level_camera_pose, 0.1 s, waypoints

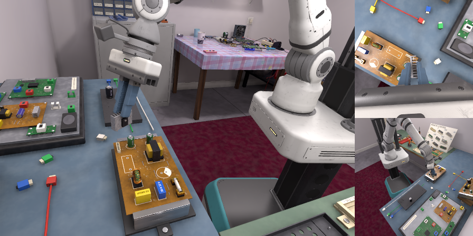R -102 234 414, -22 93 -29, -81 -1 59, 13. Camera 358, 5 51 86, 100 -9 0
R475559353478593471419499559013

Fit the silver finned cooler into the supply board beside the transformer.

R478560343499593463400500504000
